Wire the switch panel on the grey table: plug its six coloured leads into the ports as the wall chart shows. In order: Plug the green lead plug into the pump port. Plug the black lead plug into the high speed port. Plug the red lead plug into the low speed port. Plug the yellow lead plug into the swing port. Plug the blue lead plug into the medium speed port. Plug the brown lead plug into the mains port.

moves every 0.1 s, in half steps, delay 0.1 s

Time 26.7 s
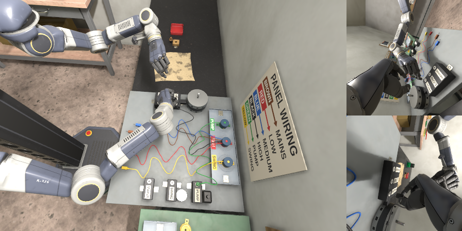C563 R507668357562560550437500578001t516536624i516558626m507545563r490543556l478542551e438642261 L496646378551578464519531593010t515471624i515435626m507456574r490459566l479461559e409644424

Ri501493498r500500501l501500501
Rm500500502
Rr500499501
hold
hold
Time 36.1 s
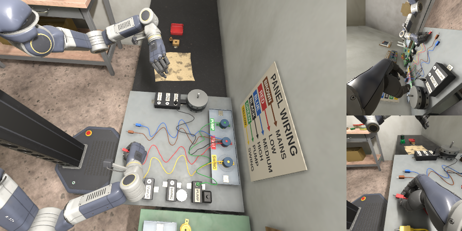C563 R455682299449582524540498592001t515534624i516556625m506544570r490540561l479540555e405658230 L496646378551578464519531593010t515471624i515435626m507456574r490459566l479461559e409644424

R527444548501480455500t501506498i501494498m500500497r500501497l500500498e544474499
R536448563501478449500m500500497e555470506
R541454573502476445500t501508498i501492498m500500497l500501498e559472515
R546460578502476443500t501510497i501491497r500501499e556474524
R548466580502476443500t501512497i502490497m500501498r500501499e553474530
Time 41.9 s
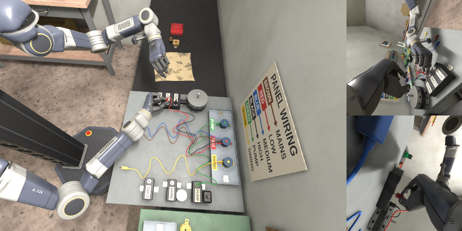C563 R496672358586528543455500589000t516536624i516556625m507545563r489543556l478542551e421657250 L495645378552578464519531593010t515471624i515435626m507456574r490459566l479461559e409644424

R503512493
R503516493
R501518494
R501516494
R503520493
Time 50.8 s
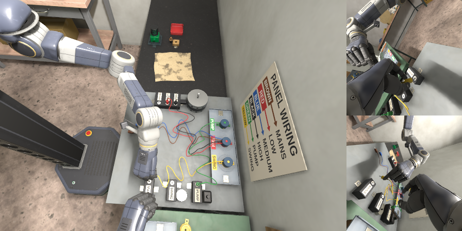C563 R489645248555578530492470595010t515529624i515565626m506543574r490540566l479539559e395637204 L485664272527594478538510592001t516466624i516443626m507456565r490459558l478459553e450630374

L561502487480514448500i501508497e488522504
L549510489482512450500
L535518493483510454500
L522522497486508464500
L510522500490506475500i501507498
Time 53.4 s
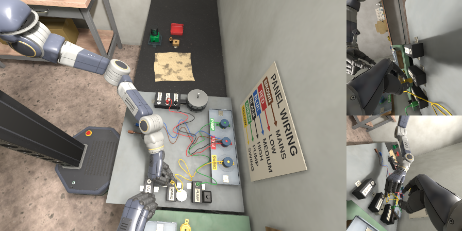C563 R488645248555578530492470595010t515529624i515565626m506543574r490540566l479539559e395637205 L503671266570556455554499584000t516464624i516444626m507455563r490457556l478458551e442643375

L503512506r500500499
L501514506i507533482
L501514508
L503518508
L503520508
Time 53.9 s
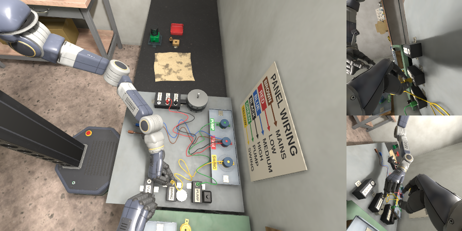C563 R488644248555578530492470595010t515529624i515565626m506543574r490540566l479539559e395637205 L503672267570555455555500584000t516464624i516443626m507455563r490457556l478458551e442644375

L503522508
L505524507502500502500
L505528509
L505530509t504468484
L507532509
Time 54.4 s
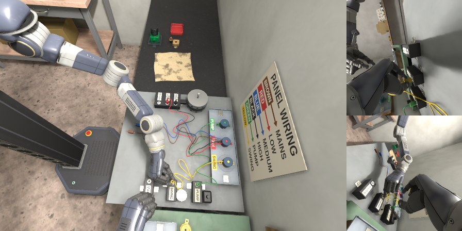C563 R488644248555578530492470595010t515529624i515565626m506543574r490540566l479539559e395637205 L504673267570555454555501584000t515463624i516443626m507455563r490457556l478458551e441645375

L508530511503498504500
L506530511
L506530511
L506530511
hold
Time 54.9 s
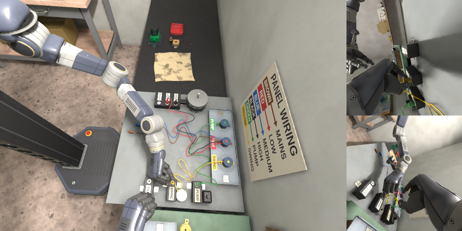C563 R488644248555578530492470595010t515529624i515565626m506543574r490540566l479539559e395637205 L504674267569555453555502584000t513462623i516441626m507455563r490457556l478458551e440646374

hold
L501512504506500501500t503484494i504519493e509490503
L496498499t500501500i500501500
L496496499506500501500t499501500i499498500
L494496501t499502500i499497500
L485486508t499502499i499496499
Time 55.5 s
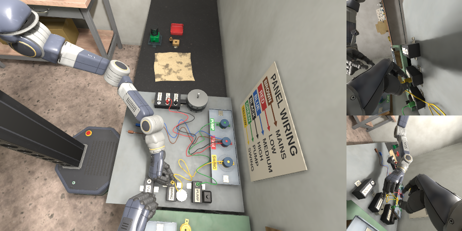C563 R489645248555578530491470595010t515529624i515565626m506543574r490540566l479539559e395637205 L504674267569556455555500584002t514465624i516440627m507455562r490457556l478458551e442644375

L475478520t500506499i499494499m500500502r500501502l500501501
L465476538503498508500t501506500i500496499m500503504r500503503l501503503
L461474552509496519500t501504501i500498500m500500505r500502506l500501504
R498500502 L459474563513494532500m500502505r500501504l500501503
L456478571516490542500i500501500m499500507l500501505e508472543
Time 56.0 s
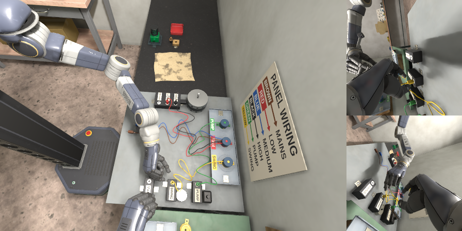C563 R488644248555578530492470595010t515529624i515565626m506543574r490540566l479539559e395637204 L497669274566562458554500584010t514471624i515434625m507457566r490460559l478460554e442643383

L457482575519490548500r500500502e510468539
L459486577522490551500t501500500r500500502l501500504e511470533
L459492577522490555500m500499502r500500502e508474527
L461496579520488556500r500500502e506476523
L463502580520488556500r500500502e503480522
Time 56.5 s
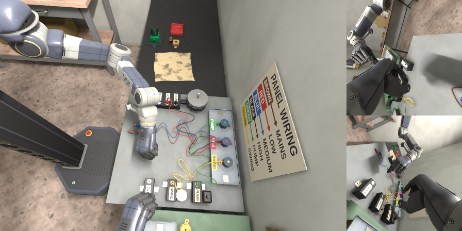C563 R488645248555578530492470595010t515529624i515565626m506543574r490540566l479539559e395637204 L484667294535591476544506590010t515471624i515435625m506457573r490460564l479461559e443636393

L463508580522490555500r500500502
L463512578522490555500
L465516578520490556500
L469526575520490554500
L472532571522490553500e497500507
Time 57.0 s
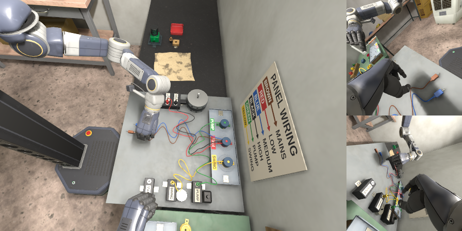C563 R488645248555578530492470595010t515529624i515565626m506543574r490540566l479539559e395637204 L473670316487599497530507595010t515471624i515435625m506456574r490460566l479461560e442634399

L476534558520490552500e503498495
L484534543519490546500
L490534526515492534500
L494528515510496525500
L495516507506498513500
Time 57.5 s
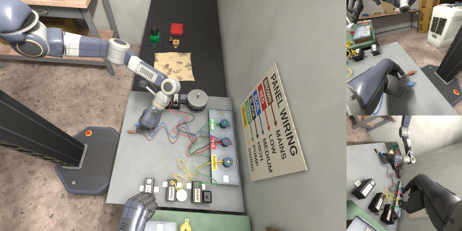C563 R489645248555578530492470595010t515529624i515565626m506543574r490540566l479539559e395637205 L466678330446584510519501598010t515471624i515435625m506456574r490460566l479461560e442635398

hold
hold
hold
L500514502
L502526500498500498500
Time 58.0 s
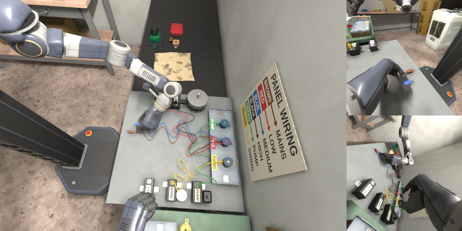C563 R488645248555578530492470595010t515529624i515565626m506543574r490540566l479539559e394637205 L466681331441580511518500598010t515471624i515435625m506456574r490460566l479461560e443635396

L500524500
L498514500
hold
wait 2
Lt499496500i500505500
hold
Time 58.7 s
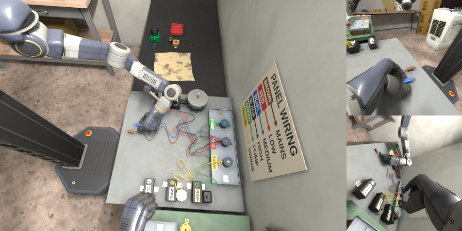C563 R488645248555578530492470595010t515529624i515565626m506543574r490540566l479539559e395637205 L466685331441580511518500598010t516471624i515435625m506456574r490460566l479461560e442637395

Li500506500
Lt499496500i501506500
Lt499496500i501506500
Lt499496500i501507500
Lt499498499i500504498
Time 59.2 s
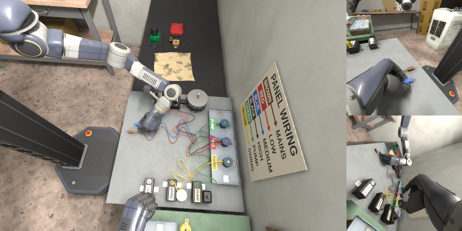C563 R488645248555578530492470595010t515529624i515565626m506543574r490540566l479539559e395637205 L466685331441580510518501598003t516467625i516442626m506456574r490460566l479461560e442637395

Lt499493497i501509496m500500498r500500498l500500498
Lt500487495i502513494m500500497r500500497
Lt500485495i502514495m500500497r500500497l501500497
L496496503499498494500t500486496m500500497r500500497
L496484503500498486500m500500497r500500497l501500498
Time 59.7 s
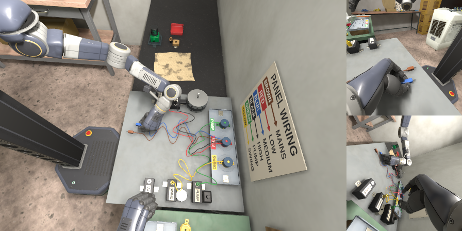C563 R488645248555578530492470595010t515529624i515565626m506543574r490540566l479539559e395637205 L466685331442581511518500598001t516466624i516444625m506456571r490460563l479461557e442637395

L497470507500496474500t500488497i502511496m500500497r500500497l500500498
L500460512500492462500t500493498i501507497m500500497r500500497l500500498e477490560
L503454518499490454500t500494498i501506498m500500497l500500498e470486567
L508450525500490447500m500500497r500499498l500499498
L513450534500488445500
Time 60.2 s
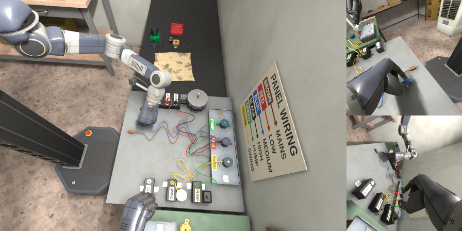C563 R488644248555578530491470595010t515529624i515565626m506543574r490540566l479539559e395637204 L468676334470595508511495599002t515466624i516443626m506456566r490460559l479460554e437635408

L518454540500488445500r499498499l500499499
L521460545500490445500
L523466547500490445500t501494499e445500549
L525474549500490445500
L528480552502490445500
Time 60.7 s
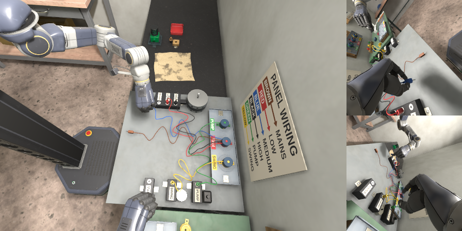C563 R488645248555578530492470595010t515529624i515565626m506543574r490540566l479539559e395637205 L476665345521597508497493600002t515467624i516443626m506456565r490458558l478459553e423635423

L526490551502488445500
L523500545500488445500
L519510536500490447500t501492498i501508498
L514518526501490449500t501494498i501506498m500500499r500499499e402554482
L507520517502492457500r500499500e411548475
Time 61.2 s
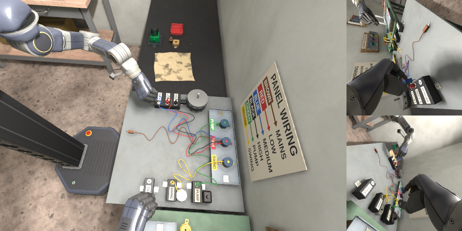C563 R488645248555578530492470595010t515529624i515565626m506543574r490540566l479539559e395637205 L485664357565575513484497599002t516466624i516443626m506456565r490458558l478459553e399646427

L501520510501494467500
L501516504501496480500m500500501
hold
hold
hold
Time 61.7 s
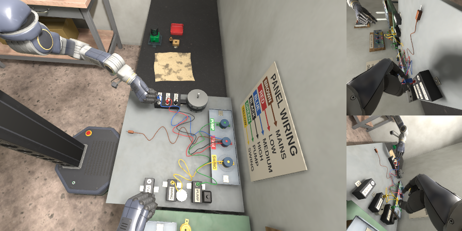C563 R488645248555578530492470595010t515529624i515565626m506543574r490540566l479539559e395637204 L486668359579560516479500598002t516466624i516443626m506456565r490457558l478459553e383654421

hold
L498504500497500494500t501490497i502510497
L496508501495500491500t501485495i502515494m500500499
L496510501495500493500i502515494r500500499l500499499
L498510500t502485495m500499498
L500510500r500500498
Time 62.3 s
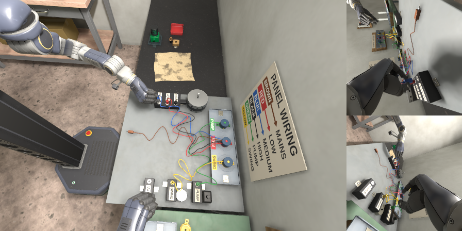C563 R488645248555578530492470595010t515529624i515565626m506543574r490540566l479539559e395637205 L486669359581557515480504598001t516466624i516444625m506456565r490457558l478459552e379655421

L498510500l500500499
L498508500
L498508500
hold
Lt502481494i503518493r500499500
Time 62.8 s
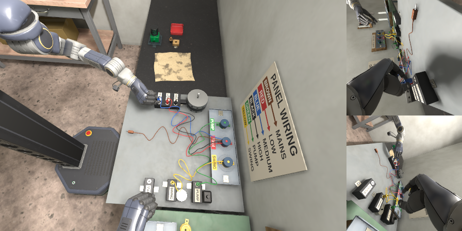C563 R488645248555578530492470595010t515529624i515565626m506543574r490540566l479539559e395637205 L486671359581556514480504598001t516466624i516444625m506455563r490458556l478458551e378655421

Lt503478492i504521491
Lt504475490i505524489
Lt505473488i506528486
L498504502t505469485i507532482
L499506504
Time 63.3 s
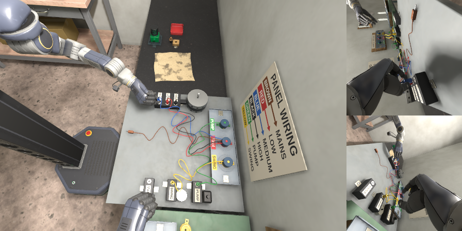C563 R488645248555578530492470595010t515529624i515565626m506543574r490540566l479539559e395637205 L486671359581556514480504598000t515464624i516443626m506455563r490457556l478458551e378655421

L499510506
L499514506
L499516508
L499518508
L499518508
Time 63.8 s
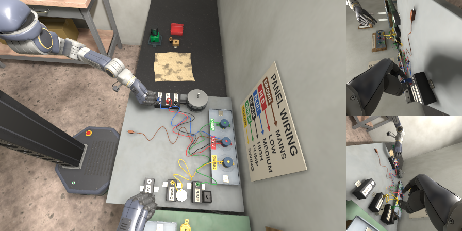C563 R488645248555578530492470595010t515529624i515565626m506543574r490540566l479539559e395637205 L486673359582556514480505598000t515464623i516443626m506455563r490457556l478458551e378654421

L500520510
L500522512
L502524512501498504500t507471486
L502526514t505471486
L502530514
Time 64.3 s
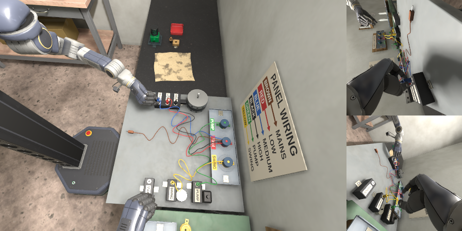C563 R488645248555578530492470595010t515529624i515565626m506543574r490540566l479539559e395637205 L485673359582555513480506598000t513463623i516442626m506455563r490457556l478458551e377654422

L502532514
L502534516501500506500
L502536516
L502536516
L502536516505498507500
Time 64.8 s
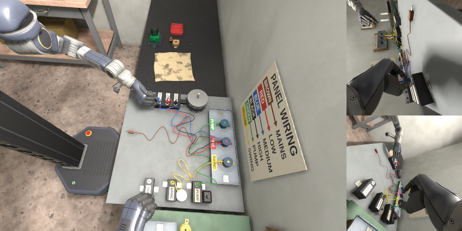C563 R488645247555578530492470595010t515529624i515565626m506543574r490540566l479539559e395637205 L485674359583554512481508598000t511461622i516441626m506455563r490457556l478458551e376652423

hold
hold
L505536518
L505536519
L505538519
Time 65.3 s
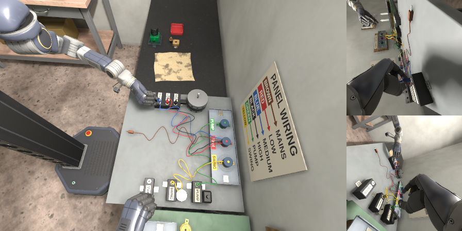C563 R488644248555578530491470595010t515529624i515565626m506543574r490540566l479539559e395637205 L485674359583554512481508598000t510460622i515440626m506455563r490457556l478458551e376652423

hold
hold
L507538519
L507540521
hold
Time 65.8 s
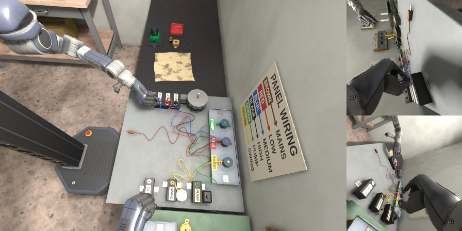C563 R488644247555578530491470595010t515529624i515565626m506543574r490540566l479539559e395637205 L486675360583554512481508598000t511460622i515440626m506455563r490457556l478458551e377652424

L505534519
hold
hold
L503516506t504487495i504520493
L501500496507498507500t500501500i500501500
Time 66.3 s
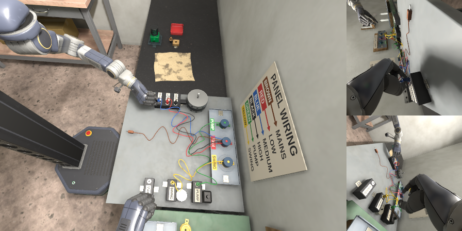C563 R488644247555578530491470595010t515529624i515565626m506543574r490540566l479539559e395637205 L486675360583555512481508598000t511460622i515440626m506455563r490457556l478458551e377651424

L501498494507498505500i500498500
L499498494t499501499i499496500e503518479
L491490493t499501499i499496499e496510484
L482482490500500502500t500505500i499495499m500500502r500501502l500501501
L474478486499502510500t502506501i500497500m500502506r500500504l501503503
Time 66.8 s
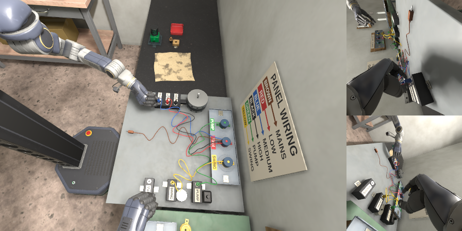C563 R489644248555578530491470595010t515529624i515565626m506543574r490540566l479539559e395637205 L485673359581557515479504598006t511466623i515436626m506455563r490457556l478458551e377655420

L469476480501504520500t504505501i500499500m500501504r500501505l500501504
L468476474501506534500t503503501i500501500m500502505r500503505l501501503
L466478465499508545500m500502504r500503504l500499504
L463482457498510551500t500500501m500501504r500502503
L462484451500510555500r500500502l500500503
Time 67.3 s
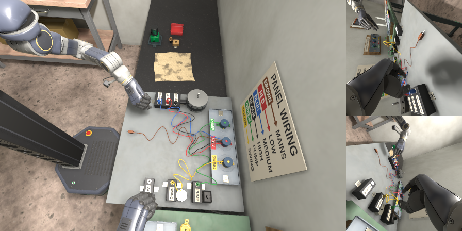C563 R488645248555578530492470595010t515529624i515565626m506543574r490540566l479539559e395637205 L476668351562578510484500599010t515472624i515434626m507458571r490460563l478460557e388654421

L466490448500510557500m500499502r500500502
L468498446498510557500
L469504444498510557500m500499502r500499501
L471510444498512557500l501500501
L474520445498512557500
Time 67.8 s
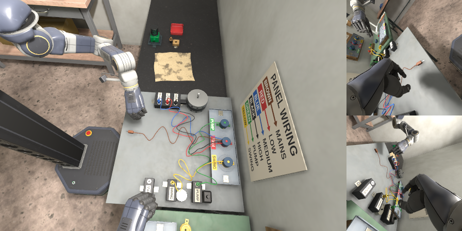C563 R489645248555578530492470595010t515529624i515565626m506543574r490540566l479539559e395637205 L465668336515599506496495600011t515472625i515434626m507457574r490460566l478460559e417645418

L476526451498510557500l501501501
L484530458498510555500e551490452
L489534465498510555500
L492532475500510553500
L496530484499508547500
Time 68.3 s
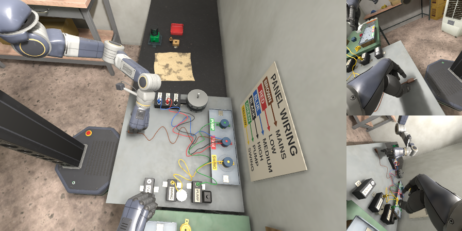C563 R488645248555578530492470595010t515529624i515565626m506543574r490540566l479539559e395637204 L459676324463593506509497600011t515472625i515435626m507457574r490459566l479461560e433642405

L499528492499506536500
L499524496500504526500
L500512498500502512500
L498504500
hold
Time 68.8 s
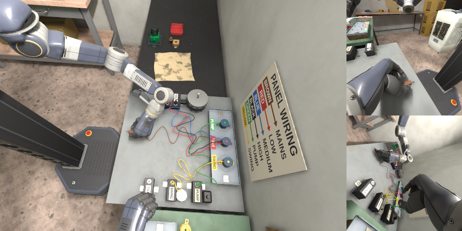C563 R489645248555578530492470595010t515529624i515565626m506543574r490540566l479539559e395637204 L458681322441580508514500599011t515472625i515435626m507457574r490459566l479461560e438643395

L498500502500500500500
hold
hold
L499512504
L499524504
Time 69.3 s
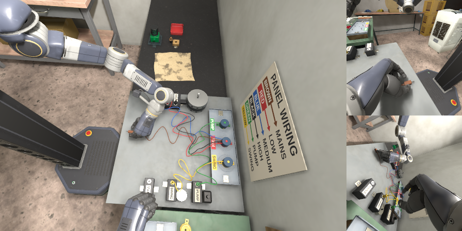C563 R488645248555578530492470595010t515529624i515565626m506543574r490540566l479539559e395637204 L458681322441580508514500599011t515472625i515435626m507457574r490459566l479461560e438643395

L498522502
L498514502
hold
hold
Lt499496500i500505500
Lt499495500
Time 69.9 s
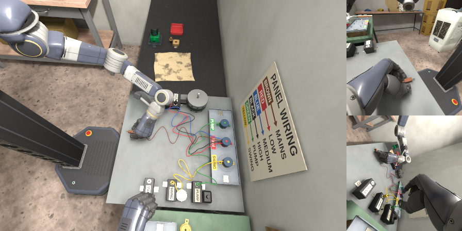C563 R488645248555578530492470595010t515529624i515565626m506543574r490540566l479539559e395637204 L458685322441580508514500599010t516471625i515435626m507457574r490459566l479461560e437644394

Lt499494500i500506500
Lt499494500i501507500
Lt499494500i501507500
Lt499494499i501508499
Lt499495498i501506498l500500499
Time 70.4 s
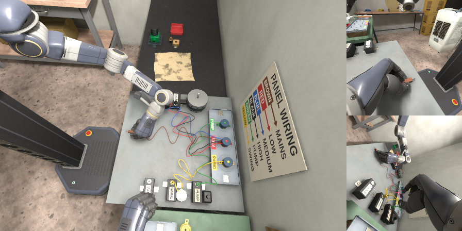C563 R488645248555578530492470595010t515529624i515565626m506543574r490540566l479539559e395637205 L458685322441580508514500599001t516465625i516441627m507457574r490459566l479461560e437644394

Lt500489496i502511496m500500498r500500498l500500498
Lt500484494i503516493m500500497r500500497l500500497
Lm500500497r500500497l501500497
L498500500500502498500i502515494m500500497r500500497
L497486496495504491500m500500497r500500497l501499497
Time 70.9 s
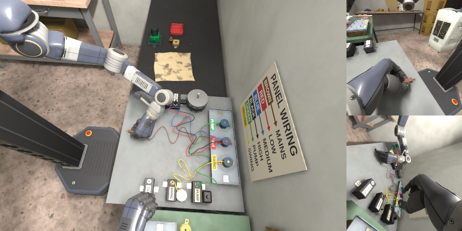C563 R488645248555578530492470595010t515529624i515565626m506543574r490540566l479539559e395637205 L458685322441580508514500599000t517465625i517443626m507456571r490460563l479461557e437644394

L499468492491506481500e500490514
L503454481485510470500t501489497i502511497m500500497r500500497l500500498e504486516
L507448467480514461500t500493498i501507498m500500497l500500498
L513446452477516455500m500500497r500499498
L519448438475518453500t500492497i501509497m500499498l500499499
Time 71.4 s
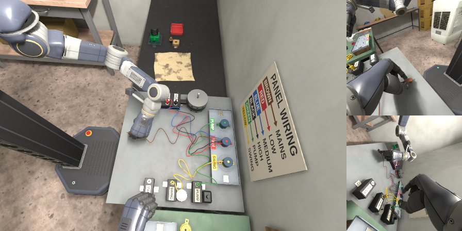C563 R488645248555578530492470595010t515529624i515565626m506543574r490540566l479539559e395637204 L461675316464593502524508597001t516465625i516442626m507456566r491460559l479460553e438642396

L522458430475518451500
L524464428474516449500t501490497i502510497m500499499r499499499e515490480
L522470428474516449500t501488497i502511496m500500498l500499499e513492478
L524476428474518449500t501487496i502512495r499499499e508498474
L525482425474518449500t502486496i502514495r500499499l500499499e506504471
